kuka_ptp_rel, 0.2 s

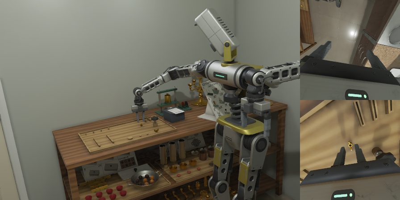R joints 40 77 -59 70 -93 69 92, 374 -574 53, 0 0 -100, -98 21 0, 30. L joints 33 114 -30 118 110 -86 15, 286 443 299, 0 0 -100, 0 100 0, 110. Torso joints 487. Base. Camera 1091 1278 774, -38 -88 -28, -90 42 -9

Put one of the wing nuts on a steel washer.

R: PTP_REL {A1 -1.05, A2 -1.37, A3 -0.46, A4 -1.69, A5 -0.09, A6 -1.71, A7 -2.03}
L: PTP_REL {A1 0.03, A2 0.02, A3 -0.06, A4 -0.02, A5 0.01, A6 0.03, A7 -0.04}
